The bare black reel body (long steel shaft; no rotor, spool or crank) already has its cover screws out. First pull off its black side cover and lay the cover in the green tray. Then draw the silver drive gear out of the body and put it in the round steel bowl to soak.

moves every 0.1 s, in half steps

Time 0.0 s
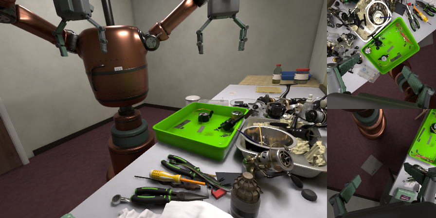C519 R426493400500600500600500499138e343441422 L554502407500600500400500501138e556425496

hold
R500506500e501514496 L500506500e503510500
R498520499e502540488 L500520500e508530499
R498542499e501568480 L498540499e515556497
R500558497e500586476 L500558497e518574497
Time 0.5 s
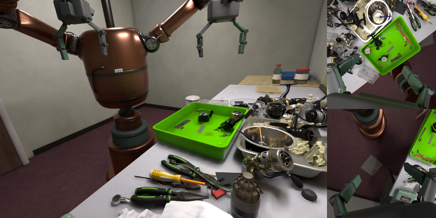C519 R426497400500600500600500499138e343446420 L554506407500600500400500501138e558429496

R500568497e501592474 L500568497e521588497
R500564500e502588476 L500564500e525596498
R499560502e501582477 L499558502e530602499
R500546503e503570479 L497546503e531606500
R499528504e504556483 L499530504e537620497
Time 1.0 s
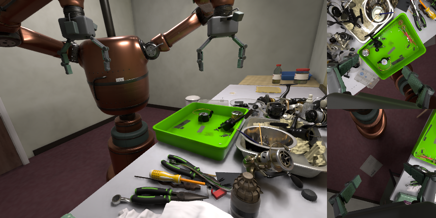C519 R426510400500600500600500499138e343464415 L554518406500600500400500501138e563449496

L499512504e528590495
Le515548495
hold
hold
hold
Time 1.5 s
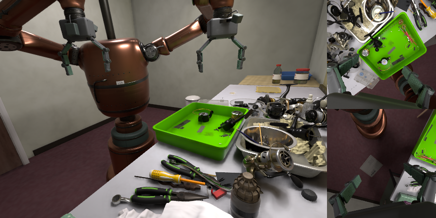C519 R426510400500600500600500499138e343468414 L553519407500600500400500502138e567460495

L500502500
R504502501500500500460 L501502498500498500460
R523506504501504496460e507490501 L505508497500488500460e496490499
R546512505501510490460e517486501 L509516492500476500460e493486496
R573520507500516484460e528494498 L515526489499466502460e491482495
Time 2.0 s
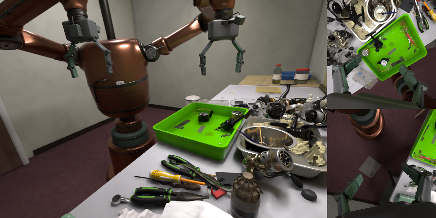C519 R430512401503600500600497495124e344467414 L555521406500600500400500493120e566459495

R594526510501520480460 L517530486499460502460e485470493
R612530514502524476460 L519530484499456502460e482466490
R623534513502526473460 L520530483499454502460e482468487
R631536512502528473460 L520530483497454503460e482472484
R636536513501528472465 L520532483497454503460e483476483
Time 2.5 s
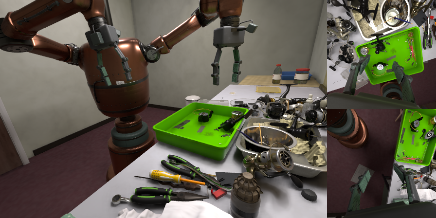C519 R454518403519598500596481478078e355470412 L559527403498600499407498462075e562452493

R635536515502528470500 L520532486499456502460
R635536515502528470500 L519530484499456502460
R633536514502528470500 L519530484499456502467
R633534514502528470500 L520534483499456502500
R626532513501526472500 L527548481499458502500
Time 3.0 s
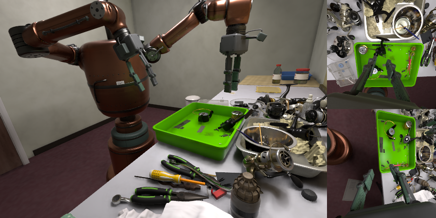C519 R482526406538593496584464459057e370477412 L563534399497600498424497435030e558447488

R614530511501524474500 L528560479499462502500
R596526508501520477500 L527564478497470500500
R576520507500516482500 L524556481497480500500
R546512505 L513536488
hold
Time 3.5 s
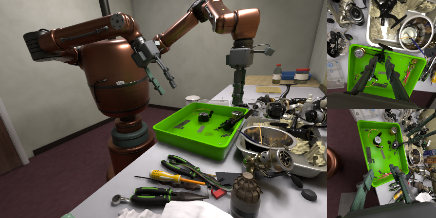C519 R499530407548587491573454450057e381482414 L568546396497600497436496423028e555447480

R504500501500502497500 L501504498500498500500
hold
hold
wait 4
L499498502
hold
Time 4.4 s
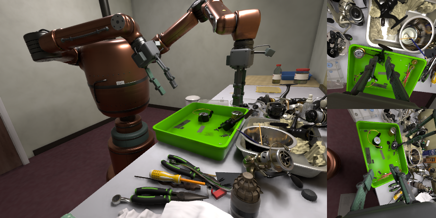C519 R499530407549587491573454449057e381483414 L568546395497600497437496423028e555447479

hold
L499498502
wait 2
R519504503501504496500 L503512497
R543510505502510491500 L508528491
R573518507502516486500 L510544488502500501500
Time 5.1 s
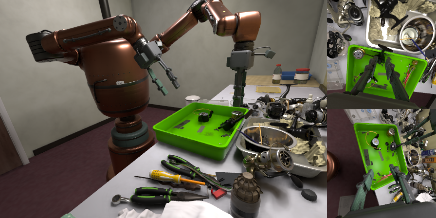C519 R503531408551586490570452447057e382483414 L569548395497600497437496422028e554447478

R593524508501520483500 L512552486
R606526509501522480500 L510548488
R607526510501522477500 L508542491
R596522511501520480500 L506534492
R577518508500516482500 L505526494
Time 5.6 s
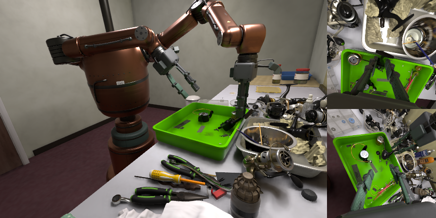C519 R524537409560579483554445437057e396487419 L571558392496600498437496423028e552450471

R549512505 L503516497
R524506502500506494500
hold
hold
hold
R503502500 L500500500500500500472
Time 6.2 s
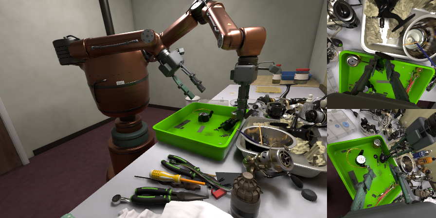C519 R529538410562576481550443435057e401488421 L571559392496600498437496423028e552451469

R508506499500500497500
R514510499500502497500
R518514497
R521516497500502497500
R523518498500502497500 L499494502
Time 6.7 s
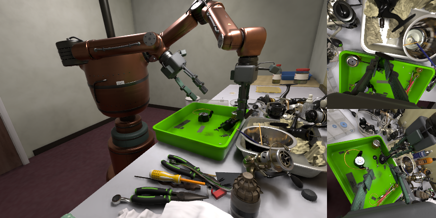C519 R532540409562576480549443434057e404490422 L571559392496600498437496423018e552451469

R525520495 L499478502
R527520496500502497500 L499458502
R527520496500502497500 L495434503500498500500
R524518497501504496500 L488420511500492500500
R523516498 L472428523500482500500
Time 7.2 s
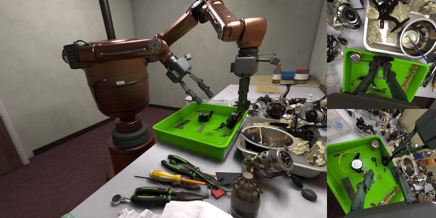C519 R537545408563575480547442433057e408493425 L570551393496600498438496422010e553448474

R520514496 L459446536500470500500e515476560
R520512498500502497500 L451468542500466500500
R515512497 L452480541500466500500
L465488528
L481494516502488501500
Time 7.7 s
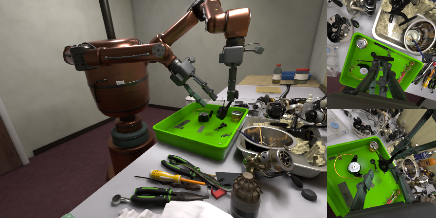C519 R541548408564574479545442432057e412495428 L562543400498600496455495411010e556445485

hold
L497498503
R500498500
hold
hold
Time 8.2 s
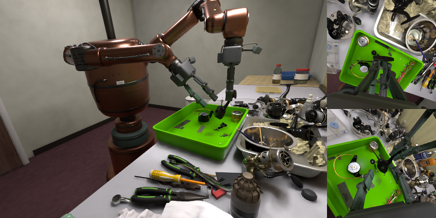C519 R541548408564574479545441433057e412495428 L561543401497600497457496410010e556445486

R500506497497496492500
R501514493492492485500
R502522488488486477500
R503526487487482473500
R502526488487482473500
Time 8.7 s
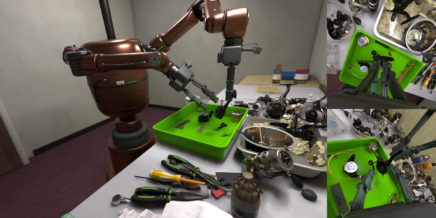C519 R542551406573565480542433439057e407502426 L561543400497600497457496410010e556445486

R502524488487486476500
R509520492492490482500
R516518493
R521516494
R521514497
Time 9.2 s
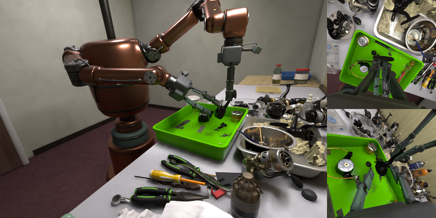C519 R545555404581555482538425446057e405511426 L561543400497600497457496410010e556445486

R515510497
R510506498
R506502500
hold
hold
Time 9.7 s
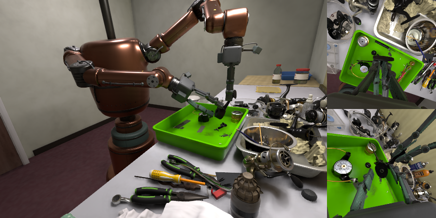C519 R547557404581555482538425446057e407512428 L561543400497600497457496410010e556445486

hold
R498498499500500500471
hold
hold
hold
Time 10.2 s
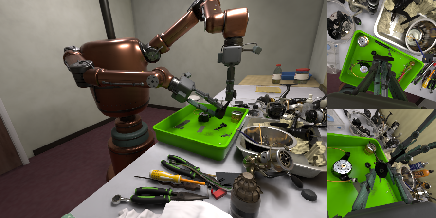C519 R547557403581555482538425446042e407512428 L561543400497600497457496410010e556445486

hold
hold
hold
hold
hold
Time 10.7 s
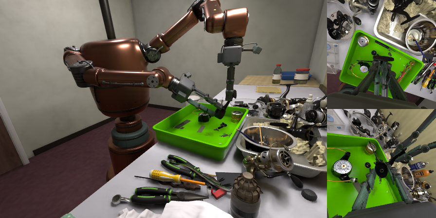C519 R547557403581555482538425446041e407512428 L561543400497600497457496410010e556445486

hold
R497498503
R495496503
R490492502
R487490502498500499500
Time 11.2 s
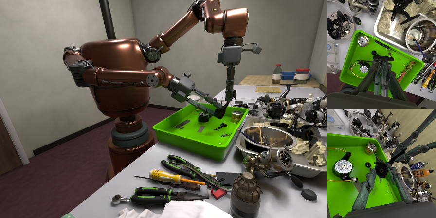C519 R546556404581555482538425445041e407512428 L561543401497600497457496410010e556445486

R486490504
R489492504
R489492504
R487492502
R486492504
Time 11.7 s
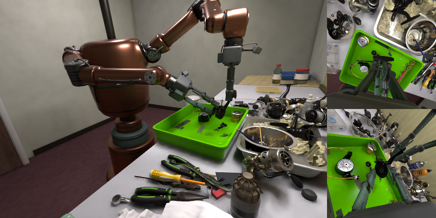C519 R544555404581555481538425446041e404510425 L561543400497600497457496410010e556445486

R485490505
R486490504
hold
hold
hold
hold
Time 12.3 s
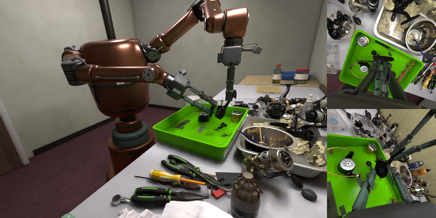C519 R542554405581555481538425446041e402509424 L561543400497600497457496410010e556445486

R484500497499500510500
R468500494500500521500
R452500488500500534500
R445502487502500541500
R441502483499500544500
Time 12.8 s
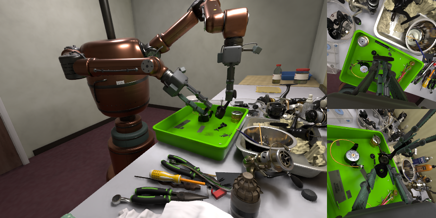C519 R535554403570569481551433446041e402503423 L561543400497600497457496410010e556445486

R439502485501500545500
R438502484499500547500
R438504484501500545500
R441514486501500545500
R444530486499500544500
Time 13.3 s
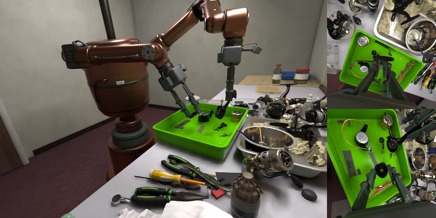C519 R522556399544588482570453446041e406493424 L561543400497600497457496410010e556445486

R454552489499500538500
R467568493498500530500
R478570495499502520500
R486562498500502513500
R493548499
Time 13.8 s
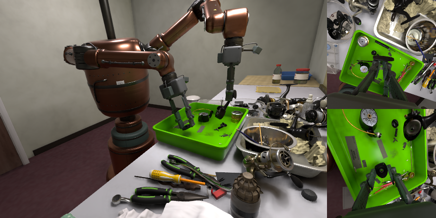C519 R516569398527594481577467445041e413495429 L561543400497600497457496410010e556445486

R496534499500500503500
R497520500
hold
R499502502
hold
hold
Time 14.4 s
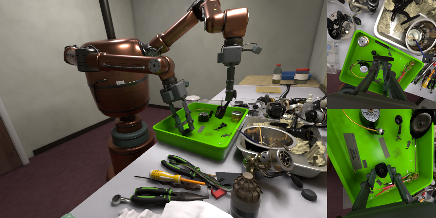C519 R516572398527595481577467446041e414498430 L561543400497600497457496410010e556445486

R499498502500500500516
hold
hold
hold
hold
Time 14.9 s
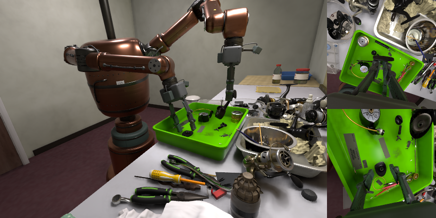C519 R516572398527595481577467446057e414498430 L561543400497600497457496410010e556445486

hold
R500496500
R502486501500500497500
R504470501500500494500
R510450503500500487500
R517436504500500482500
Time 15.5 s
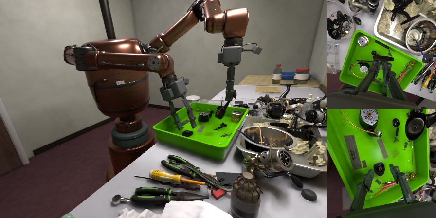C519 R517570398528594481577466446057e413496429 L561543400497600497457496410010e556445486

R531438510501500472500
R542450512500500463500
R552466516499500457500
R557474517499500455500
R559476517499500455500
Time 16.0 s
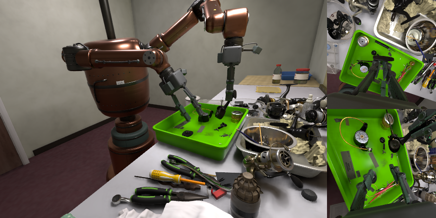C519 R526559400551584481565447446057e405496424 L561543400497600497457496410010e556445486

R560478519501498453500
R558478518501498453500
R557480517499500455500e483554499
R552480516499500457500e490550502
R545482515500500463500e493546505
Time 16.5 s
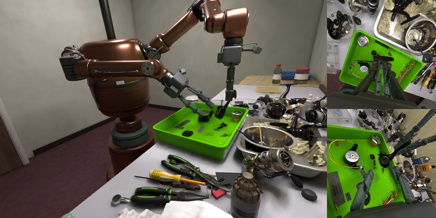C519 R538555404575563481546429446057e402505423 L561543400497600497457496410010e556445486

R531486510501500474500
hold
hold
hold
hold
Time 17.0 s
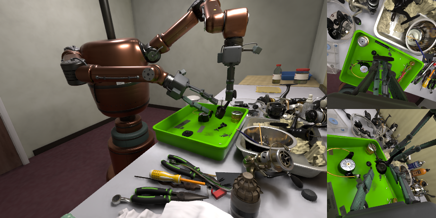C519 R542553405582554481537425446057e401509424 L561543400497600497457496410010e556445486

R507500501501498498462
R515502497501496498500
R521508497
R522512495
R521512497
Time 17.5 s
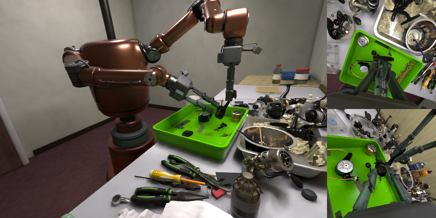C519 R545555404582554483538425446028e404511426 L561543400497600497457496410010e556445486

R518510497500500497500
R514508496
R510506498
hold
hold
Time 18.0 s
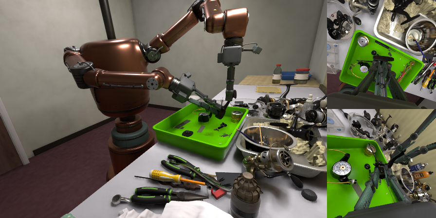C519 R548556404583553483537425446019e407514428 L561543400497600497457496410010e556445486

hold
R500500500500500500481 L499498502
hold
hold
R499498502
hold
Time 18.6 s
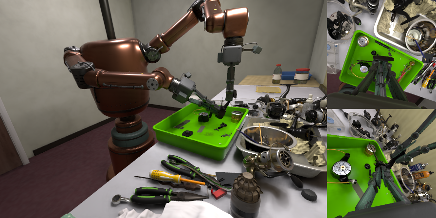C519 R548557404583554483538425446006e408514429 L561543400497600497457496410010e556445486

hold
hold
hold
hold
R496494502
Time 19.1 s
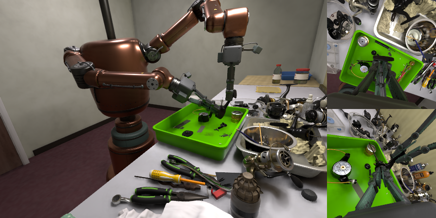C519 R548557404583554483538425446005e408514429 L561543400497600497457496410010e556445486

R493492502
R489492501
R486490501
R483488501
R480486504
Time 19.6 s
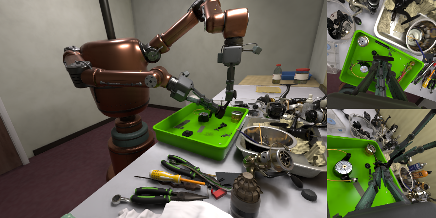C519 R546555404583553483537425446005e405512427 L561543401497600497457496410010e556445486

R475484508
R474484506
R479488506
hold
hold
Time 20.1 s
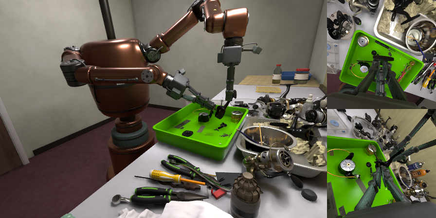C519 R542553405583553483537425446005e401510423 L561543401497600497457496410010e556445486

hold
R497498500
hold
hold
R500496500 L499496502
Re501500496 Le500506503
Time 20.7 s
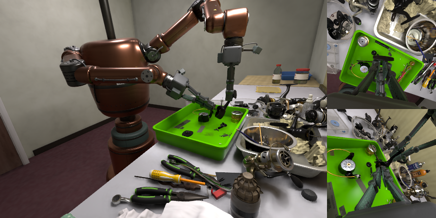C519 R542552405583553483537425446005e400510423 L561543401497600497457496410010e556445486

Re499504492 Le502514507
Re499508486 Le502522507
Re499510483 Le501526508
Re498512480 Le496526507
Re498514480 Le493522505
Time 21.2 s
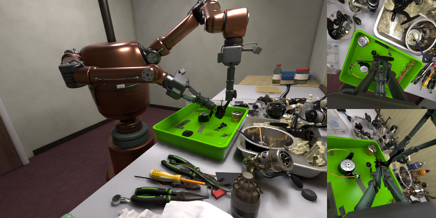C519 R542552405583553483537425446005e400511421 L561543401497600497457496410010e557449488

Re500514482 Le490518502
R499498502e499514486 L500498500e490512499
Re499510489 Le493510499
hold
hold
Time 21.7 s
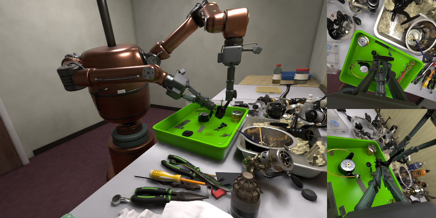C519 R542552405583553483537425446005e400514418 L561543400497600497457496410010e555451488

hold
hold
hold
R505502497498502499500 L506502492505508504500
R511502493495506496500 L516504485508516509500
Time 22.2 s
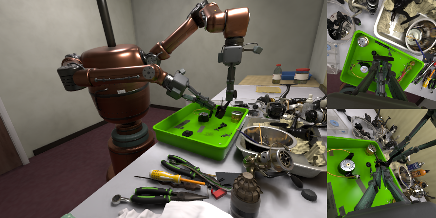C519 R542552405583553482537424446005e400514418 L562543400496600498455497411010e555452488

R516502490494508495500 L525506480511520515500
R518502489492510494500 L531510479513522516500
R518500489492510494500 L528508479511524518500
R519500490491510492500 L526508475513526516500
R523500488491512492500 L529512472514528517500
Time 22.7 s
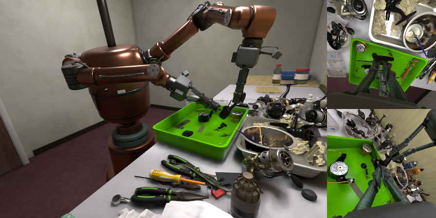C519 R546553402584548474530420448005e403513419 L568545395485598509441498419010e554457475

R527502484489514491500 L529524472514528517500
R530502481488516490500 L521548478514528517500
R531502482488516490500 L515566486511522515500e481570418
R531502482488516490500 L508568494507516511500e497566448
R530502483488516490500 L504558498503510505500
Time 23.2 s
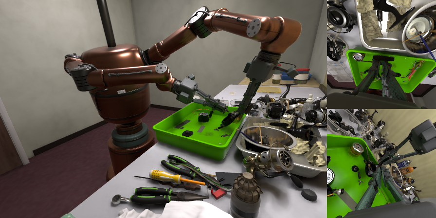C519 R553554398583540462519414452005e410516424 L572556391476595521429498430010e547468454

R526500488489514491500 L500540503502506504500
R519498490491512492500 L497526503
R511498493
hold
hold
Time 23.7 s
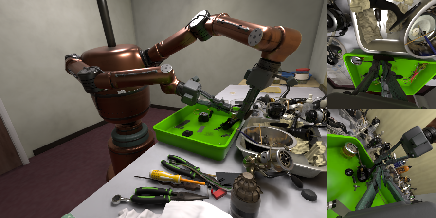C519 R556554397582534455512412455005e414519428 L572560392475594522427497431010e547471452

hold
R496494502 L500500500500500500518
R495488503
R492482503
R489478504 L499496502
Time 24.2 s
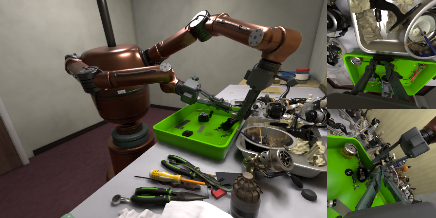C519 R555552397582534455512412455005e414519427 L572560391475594522427497431028e547472452

R489478507 L497480503497494503500
R492480506 L497464503495486506500
R495486506 L494460500488478511500
L493466499484470513500
R497496500 L490478497481466516500
